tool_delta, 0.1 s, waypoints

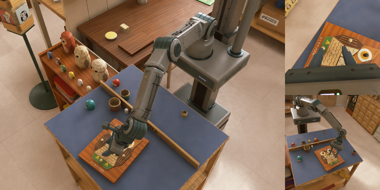R -146 1053 559, -56 82 8, 15 0 99, 49. Camera 1144, 0 78 63, 100 -1 0

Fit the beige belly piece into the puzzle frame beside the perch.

R505521450508500488556
